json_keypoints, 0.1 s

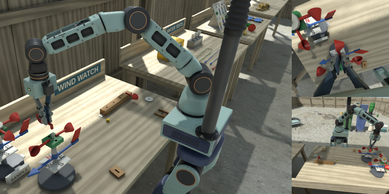R 467 422 264, -1 -3 -100, -9 -100 3, 7. Base. Camera -249 1006 919, 39 -76 -52, -86 -50 9
{"arm": {"points": [468.2, 424.9, 384.4, 467.8, 435.1, 264.0, 465.3, 408.3, 264.8]}, "base": [0.0, 0.0, 0.000]}

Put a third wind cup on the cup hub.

{"arm": {"points": [460.8, 444.7, 381.4, 458.7, 452.8, 261.2, 458.2, 432.5, 261.6]}, "base": [-0.1, 0.2, 0.000]}
